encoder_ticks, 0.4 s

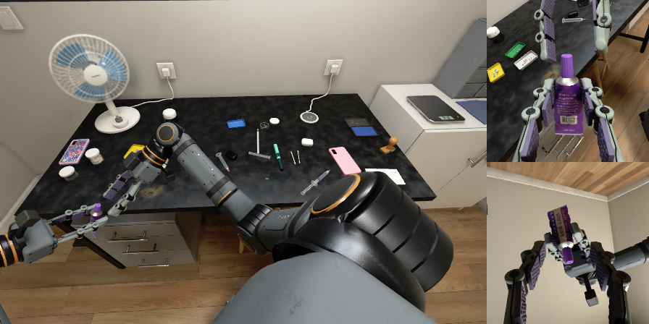R joints 24 6 89 65 -95 122, 557 -53 932, 12 86 -49, -97 21 13, 58. L joints 27 -2 79 60 -93 92, 571 2 907, 8 -88 -47, -97 4 -23, 33. Torso joints 682. Camera 108 -59 1415, 45 -50 -74, -74 -67 0
2324,2111,3061,2791,968,3441,58,2358,2024,2950,2727,992,3093,33,682

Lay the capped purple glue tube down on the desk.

2268,2091,3063,2819,972,3183,58,2286,2070,2900,3057,1014,3036,30,682
